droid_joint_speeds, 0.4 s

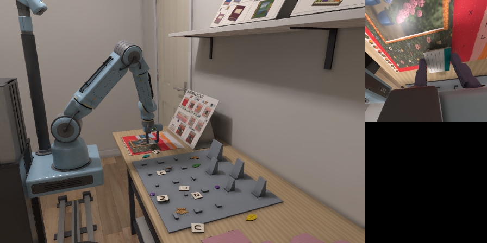R joints 6 38 32 125 -51 34 -39, 448 132 49, 0 -1 -100, 100 -1 0, 45. Torso joints 500. Base. Camera 114 -1167 541, 37 89 -28, 93 -38 0

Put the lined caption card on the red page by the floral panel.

[-0.03, -0.01, -0.02, 0.01, -0.02, 0.00, 0.02, 0.51, 0.000, 0.000, 0.000, 0.000]
